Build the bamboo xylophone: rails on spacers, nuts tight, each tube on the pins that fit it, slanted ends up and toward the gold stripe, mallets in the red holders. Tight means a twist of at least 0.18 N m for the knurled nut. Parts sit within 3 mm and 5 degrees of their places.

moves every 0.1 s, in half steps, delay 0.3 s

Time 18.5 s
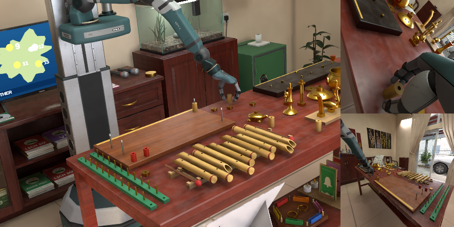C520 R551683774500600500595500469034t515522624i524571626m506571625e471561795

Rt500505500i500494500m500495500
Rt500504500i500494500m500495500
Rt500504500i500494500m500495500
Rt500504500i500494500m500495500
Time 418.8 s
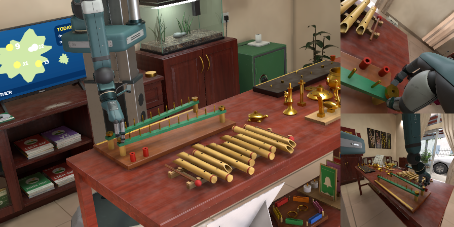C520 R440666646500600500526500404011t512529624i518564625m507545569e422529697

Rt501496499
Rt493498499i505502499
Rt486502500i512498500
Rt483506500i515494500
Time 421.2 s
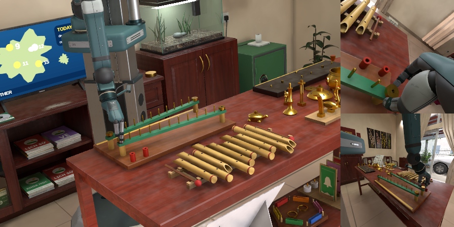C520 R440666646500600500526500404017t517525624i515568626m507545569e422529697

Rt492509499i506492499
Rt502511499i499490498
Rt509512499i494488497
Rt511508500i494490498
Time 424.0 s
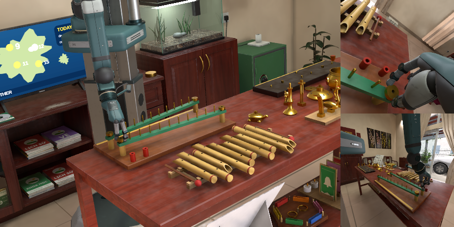C520 R440666646500600500526500404001t502535624i529559625m507545569e422529697

Rt512509497i493491496
Rt512510496i494490496
Rt511511497
hold
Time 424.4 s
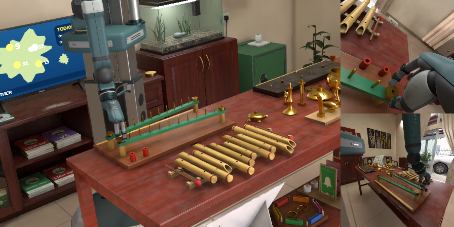C520 R440666646500600500526500404008t507530624i522563625m507545569e422529697

Rt504499500i499502500
Rt503496499i499505500
Rt501496499
Rt495497500i504503500
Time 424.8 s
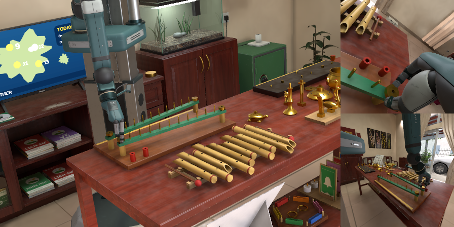C520 R439666646500600500526500404011t515528624i516564625m507545569e422529697

Rt488501500i511499500
Rt484506500i515495500
Rt486508500i513493500
Rt495509500i505491499
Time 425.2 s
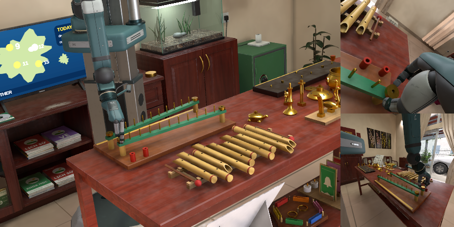C520 R440666646500600500526500404018t514524624i518569625m507545569e422529697

Rt503511499i497489498
Rt509512499i493488497
Rt510507500
Ri494492498
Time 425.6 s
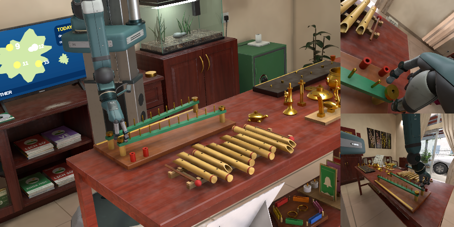C520 R440666646500600500526500404005t500533624i532560625m507545569e422529697

Rt510507499i494492497
Rt511507498i494492497
Rt511508497i493492496
R498502500t512508497i493492496
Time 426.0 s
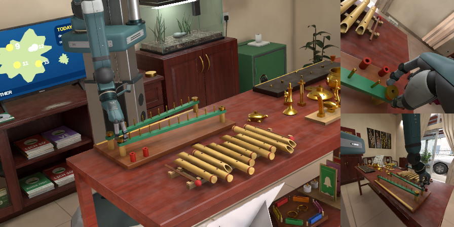C520 R440666646500600500526500404003t503534625i528560625m507545569e422529697

Rt512510496i493491496
Rt512511497i495490497
hold
Rt505500500i498500500
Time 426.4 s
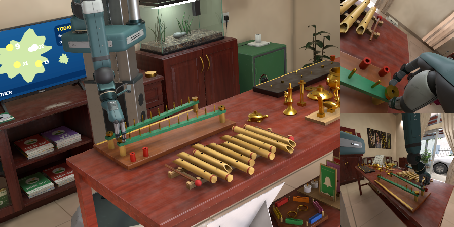C520 R440666646500600500526500404010t508529624i521564625m507545569e422529697

Rt503498500i499503500
Rt502496500i499504500
Rt498497499i501503499
R500500500t491500500i508500500
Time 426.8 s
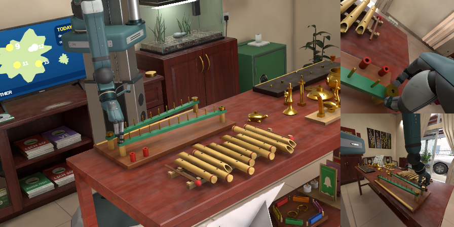C520 R439666646500600500526500404013t515527625i515566626m507545569e422529697

Rt485504500i514496500
Rt485508500i515493500
Rt491509499i508492499
Rt500510499i500491499
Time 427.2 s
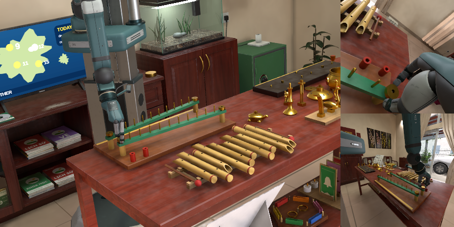C520 R439667646500600500526500404017t511524624i520569625m507545569e422529697

Rt507511499i494489498
Rt509511499i493488497
Rt510507499i494491497
hold
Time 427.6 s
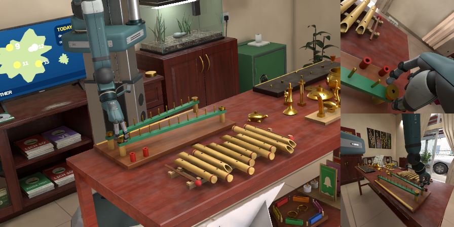C520 R440667646500600500526500404004t500533624i531560625m507545569e422529697

Rt511507499i494492497
Rt512507498i493492496
Rt513508497i493491496
Rt513509497i493490496
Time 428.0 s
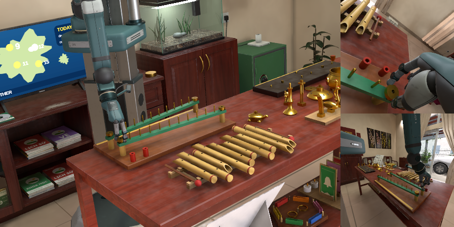C520 R440667646500600500526500404004t502533624i528560626m507545569e422529697

Rt512510497
Rt510512497i496488497
Rt508513497
Rt503498500i498502500
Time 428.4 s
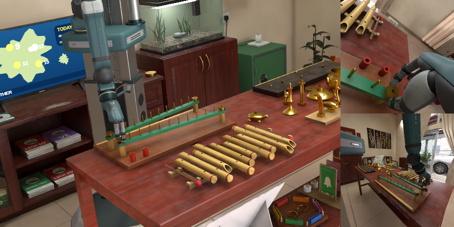C520 R440667646500600500526500404010t510529624i519564626m507545569e422529697

Rt502495499i499504499
Rt500496499i500504499
Rt494498500i506502500
Rt486502500i512498500
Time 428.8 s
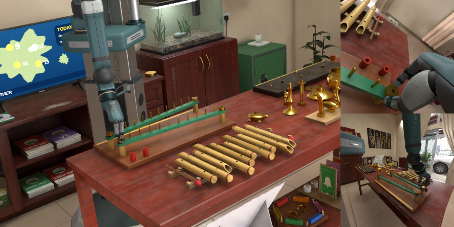C520 R439667646500600500526500404012t516528625i515565626m507545569e422529697

Rt483506500i515494500
Rt488508500i511492500
Rt497509500i504492499
Rt506511499i497489498
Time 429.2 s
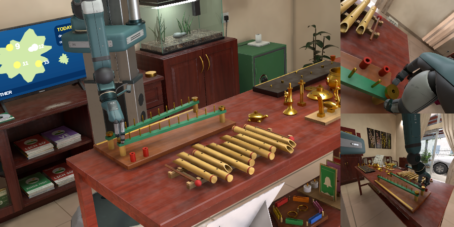C520 R440667646500600500526500404016t507525624i524568625m507545569e422529697

Rt509512499i493488497
Rt510507500i494492498
Rt509506499
Rt510506499i494493497
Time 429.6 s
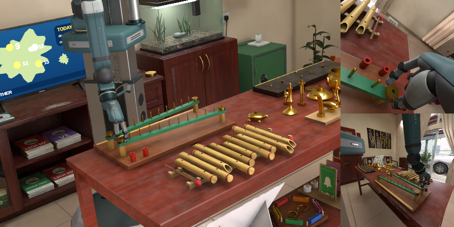C520 R440667646500600500526500404002t501535624i530559625m507545569e422529697

Rt511507498
Rt511508497i493492496
Rt512509497i494491496
Rt512510496i494491496
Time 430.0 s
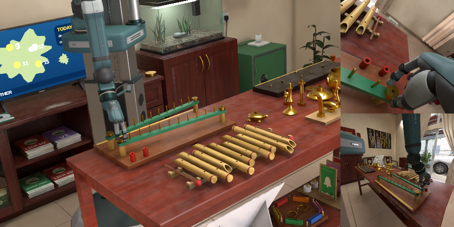C520 R440667646500600500526500404005t504533625i526561626m507545569e422529697

Rt511511496i495490496
Ri497489497
Rt504499500i497501500
Rt502496500i498504500
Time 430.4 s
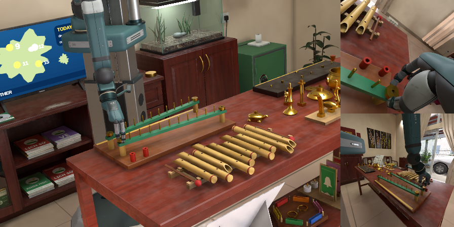C520 R440667646500600500526500404010t512529624i519564625m507545569e422529697

Rt502496500i499505500
Rt497497500i503503500
Rt490500500i510500500
Rt484505500i515495500
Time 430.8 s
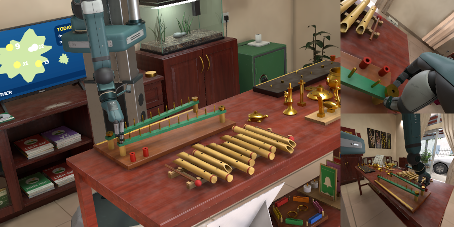C520 R440667646500600500526500404015t516526624i515567625m507545569e422529697

Rt485508500i514493500
Rt492509499i506492499
Rt502510499i498490498
Rt508512499i493488497
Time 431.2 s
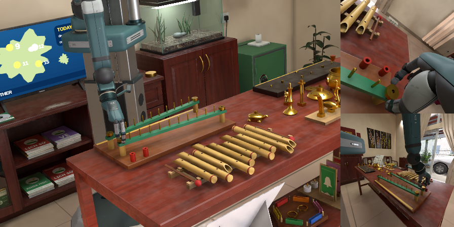C520 R440667646500600500526500404014t504527624i527566625m507545569e422529697

Rt510508500
Rt510507500
Rt510506499i495492497
Rt511507498i494492497
